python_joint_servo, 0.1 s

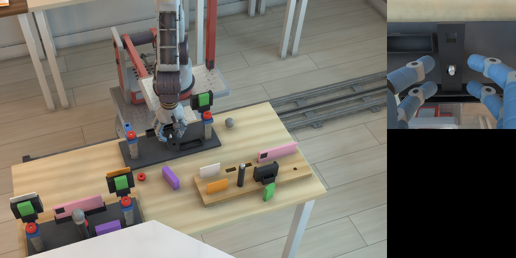R joints 20 7 139 -2 36 72, 624 -116 82, -3 -1 -100, 0 -100 1, 38, tips 18 -27 147, 18 27 146, -18 27 146, -18 -27 147. Torso joints 272. Base. Camera 1684 -419 1311, -63 23 -74, 35 94 0
arm.servo_j([0.345, 0.114, 2.424, -0.034, 0.629, 1.251])
arm.gripper.move(0.038)
arm.move_thumb(0.018, -0.027, 0.147)
arm.move_index(0.018, 0.027, 0.146)
arm.move_middle(-0.018, 0.027, 0.146)
arm.move_ring(-0.018, -0.027, 0.147)
torso.move(0.272)
base.move(0.000, 0.000, 0.000)

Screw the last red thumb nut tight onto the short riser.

arm.servo_j([0.345, 0.095, 2.415, -0.033, 0.657, 1.250])
arm.gripper.move(0.035)
arm.move_thumb(0.018, -0.025, 0.147)
arm.move_index(0.018, 0.024, 0.146)
arm.move_middle(-0.018, 0.025, 0.146)
arm.move_ring(-0.018, -0.024, 0.147)
